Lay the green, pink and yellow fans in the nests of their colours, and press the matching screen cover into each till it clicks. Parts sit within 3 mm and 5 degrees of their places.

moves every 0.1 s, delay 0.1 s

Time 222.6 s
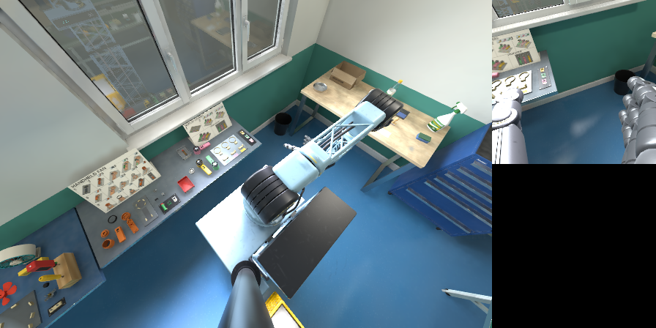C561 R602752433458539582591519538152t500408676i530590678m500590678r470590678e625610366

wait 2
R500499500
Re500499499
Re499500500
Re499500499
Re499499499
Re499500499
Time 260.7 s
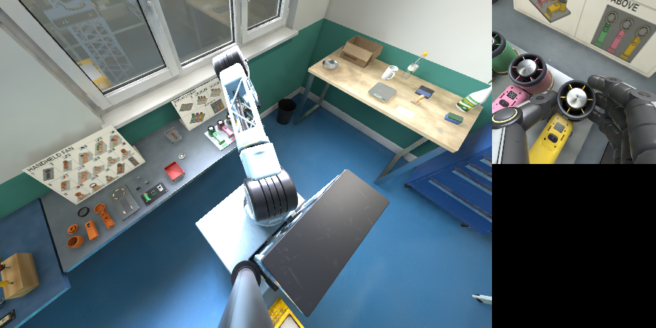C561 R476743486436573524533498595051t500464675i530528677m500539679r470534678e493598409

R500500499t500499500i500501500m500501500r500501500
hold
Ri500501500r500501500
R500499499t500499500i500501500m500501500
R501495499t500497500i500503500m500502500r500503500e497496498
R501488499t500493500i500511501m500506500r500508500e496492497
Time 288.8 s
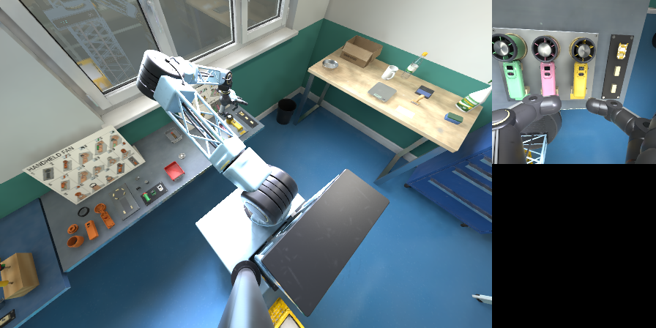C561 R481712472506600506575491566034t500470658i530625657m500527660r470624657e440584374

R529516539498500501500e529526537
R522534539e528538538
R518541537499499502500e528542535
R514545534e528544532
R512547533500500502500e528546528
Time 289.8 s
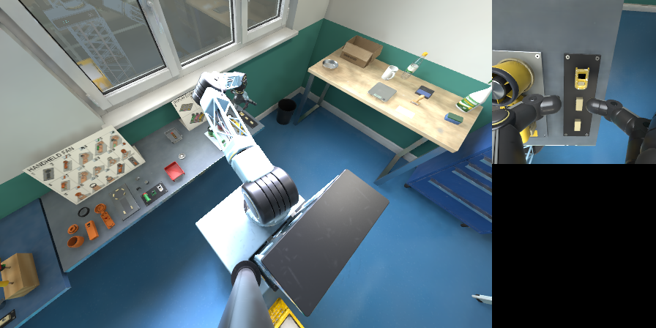C561 R498743504503600501574497567034t500470658i530625657m500527660r470624657e468620403

R503511508500500502500
R502505504
hold
hold
hold
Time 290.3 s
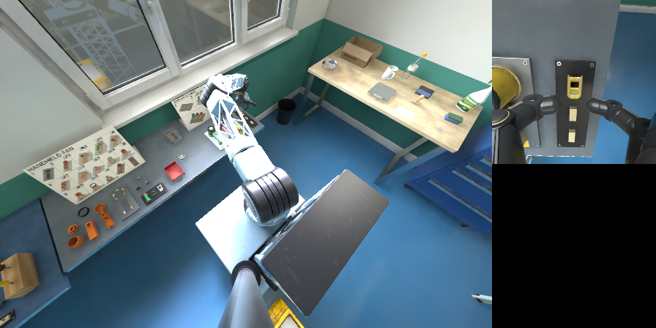C561 R499747507501600501575499567034t500470658i530625657m500527660r470624657e475626406

R500503501
R500507501
R500509500500499501500
R500509500
R500508500
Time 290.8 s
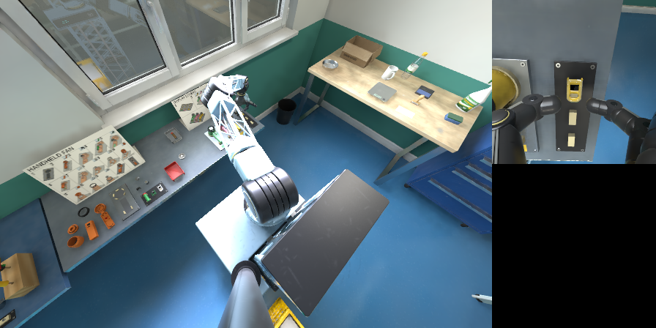C561 R499750507500600501574499567034t500470658i530625657m500527660r470624657e475627406

R500509499
R500508499
R500507500
R500505500
R500504500
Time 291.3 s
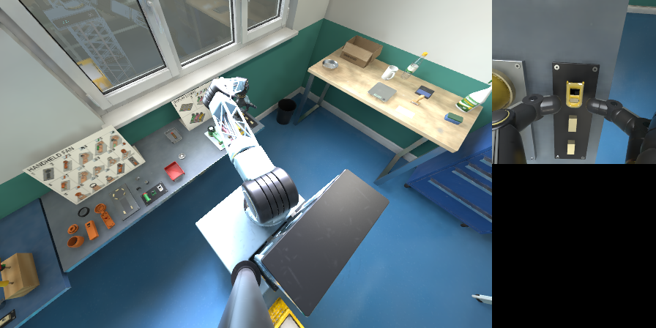C561 R499754507500600501574500567034t500470658i530625657m500527660r470624657e477630407

hold
hold
Rt500503500m500498500
Rt500506500m500495500
Rt500509500m500491500
Rt500511500m500490500
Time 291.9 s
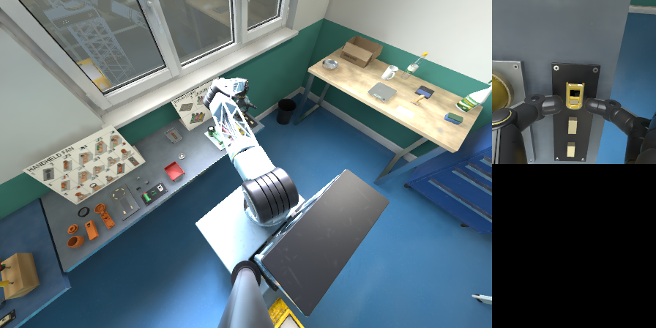C561 R499755507500600501574500567027t500474658i530625657m500524660r470624657e477630407

Rt500500499i500498502m500498499r500499501
Rt500499499i500495504m500499499r500496504
Rt500500499i500495504m500498499r500494505
Ri500496504r500496504
Ri500504496m500500501r500504497
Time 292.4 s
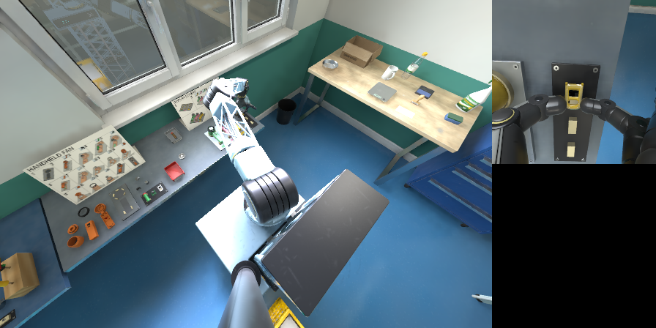C561 R499755507500600501574500567018t500477658i530620661m500518660r470620661e477630407

Ri500503497m500499499r500504496
Ri500499500r500501499
Rt500502499i500496504m500498499r500498501
R500497500i500497503
R500492500i500496504r500501499
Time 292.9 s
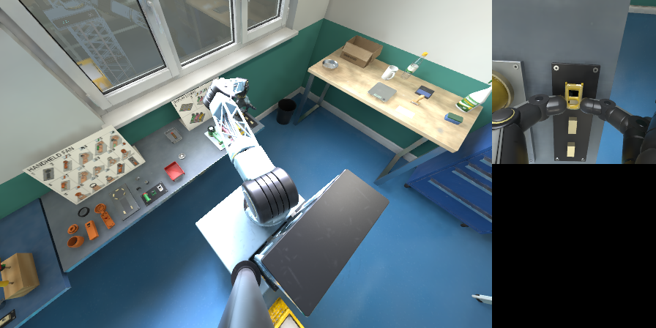C561 R499754507500600501574500567017t500478658i530620661m500519660r470618663e477630407

R499484499i500497502
R499477496501500499500e486483495
R497470491i500501499
R494465482
R491463474
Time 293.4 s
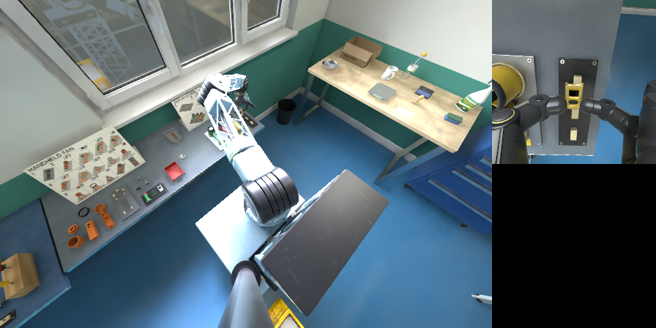C561 R499745504500600502574498567017t500478658i530614666m500519660r470616664e472624405

R489466465
R485473458500500499500e465460473
R483481453e464465470
R482493454
R483506460499500499500
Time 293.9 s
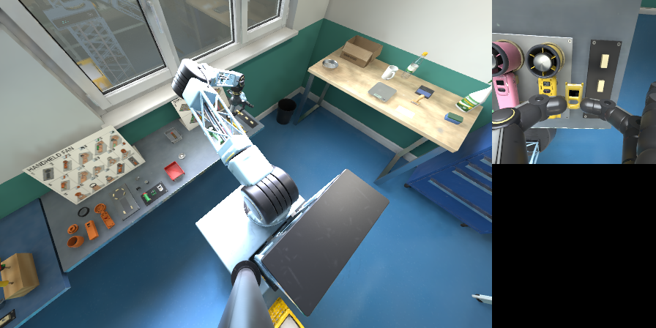C561 R492731485501600504574497567017t500478658i530616664m500519660r470616664e457601393

R486519471
R489524485499500499500
R493521495
R496515500500500499500e496515501
R498509501
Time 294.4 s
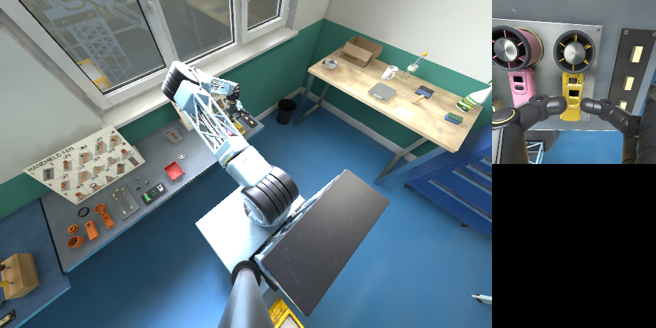C561 R486739475502600503574497567017t500478658i530616664m500519660r470616664e449600387

R498504501
hold
hold
hold
R499500501
R498502502
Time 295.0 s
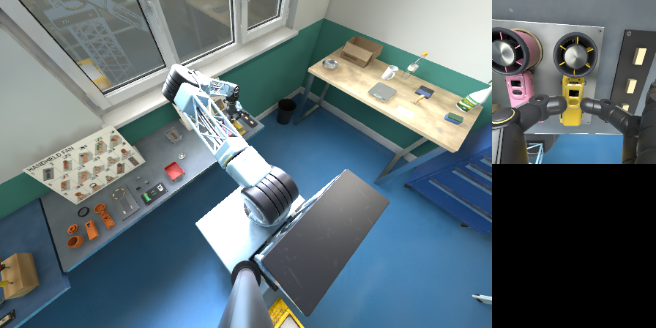C561 R486741476503600503574496567017t500478658i530616664m500519660r470616664e449603388

R498503502
R498504501
R499504501
R500505500
R500505500
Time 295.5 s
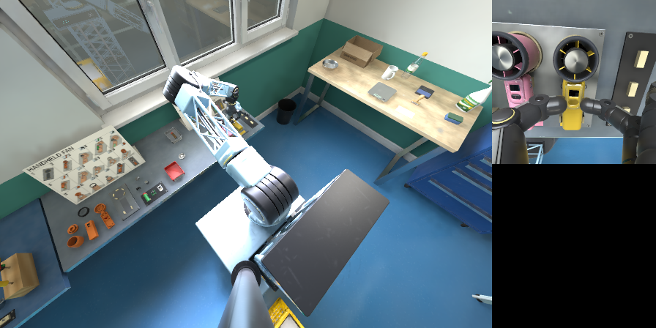C561 R485742476503600503574496567017t500478658i530616664m500519660r470616664e449604388

R500505500
R500503500
R500502500
hold
hold
R500500500
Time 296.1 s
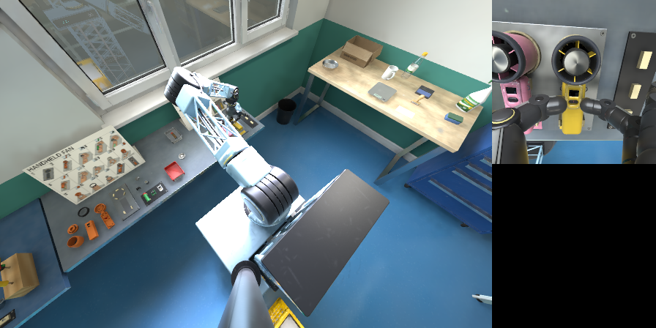C561 R485744476503600503574496567017t500478658i530616664m500519660r470616664e449605388

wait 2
Rt500501500i500502499m500499500r500502499
R500501500t500501500i500501500m500499500r500501500
Rt500499500m500501500
hold
Rt500498500i500499501m500502500
Rt500495500i500504497m500505500r500504497
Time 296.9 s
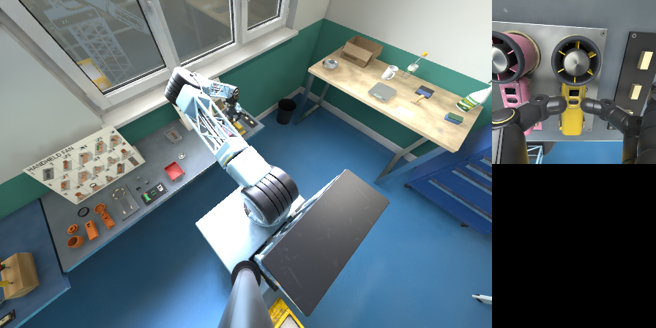C561 R485745476503600503574496567018t500478658i530616664m500519660r470616664e449606389

Rt500496500i500506495r500506495
Ri500506495r500506495
Ri500505495r500505496
Rr500503497
Ri500503497
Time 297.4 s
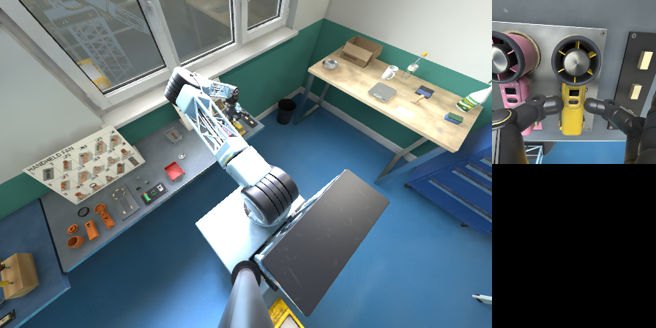C561 R485745476503600503574496567027t500474658i530622660m500524660r470622659e449606389

R500498500i500503497r500503497
R500495499i500503497
R501493501500500499500i500503497r500505496
R502492503501500498500i500503497
R503494506501500498500i500503497r500502498
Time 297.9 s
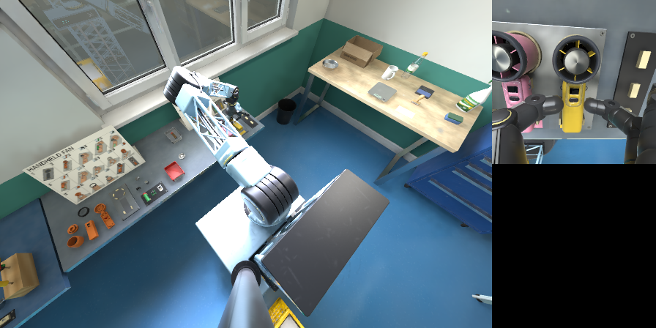C561 R485743476503600503574496567028t500473658i530618663m500524660r470623659e449605388

R503495508502500498500i500503497
R505498509502501498500
R504500509502500497500i500505496
R504502508502500497500i500506495
R503505507502500498500i500506495e496512499
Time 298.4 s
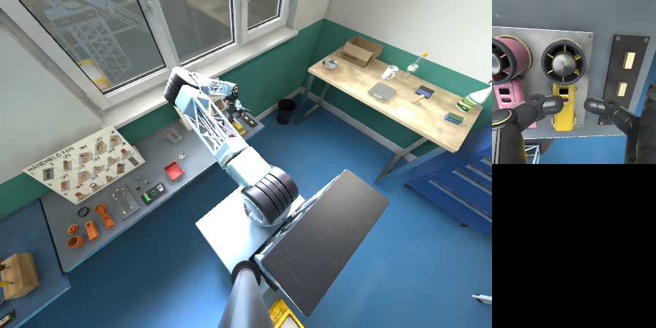C561 R487741480507600506574491567028t500473658i530616664m500524660r470624657e448606388

R503507504502500498500i500505496e496511499
R501508502501500499500i500505496
R499505501i500504496
R500505500
R500505500i500503497
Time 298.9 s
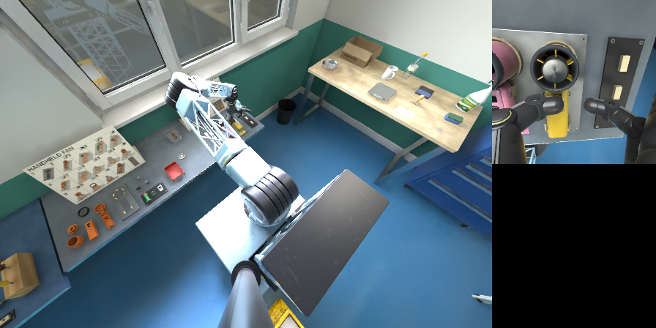C561 R488744483509599508574488566027t500473657i530622659m500524660r470624657e447610388

Ri500505496
hold
Rt500499502i500503497
hold
Rt500498503
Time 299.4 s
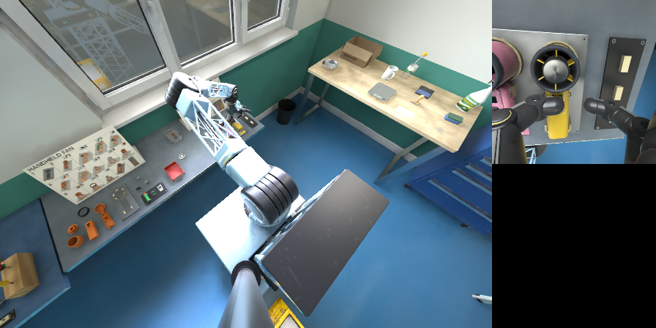C561 R487744483509599508574488566027t500474656i530625657m500524660r470624657e448610388

R500504500
R500505500
R500506500t500498503
hold
Rt500497504
R501506500
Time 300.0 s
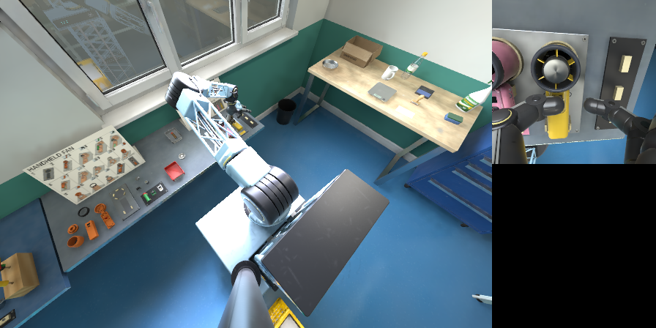C561 R487744483508599508574489567026t500474657i530625656m500524660r470624657e448610389

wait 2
R500501500t500496504
R501495500t500494504m500502500
R501486499503500502500t500490504m500506500
R503476496506499506500t500486502m500509500e505466497
R508469491509499511500t500490501m500510503e509453495
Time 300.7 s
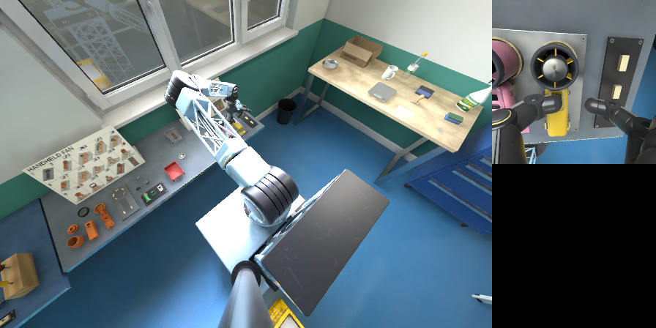C561 R488742482508599509574488566034t500469661i530625656m500526660r470624657e448607388

R512468487512499514500t500492505m500511508e512452495
R515472484513499516500t500494509m500510512e515457497
R516476483513499516500t500491513m500506512e522461501
R517480483513499516500t500489510m500509509e529465506
R518480482514499517500t500489505m500511505e534469509
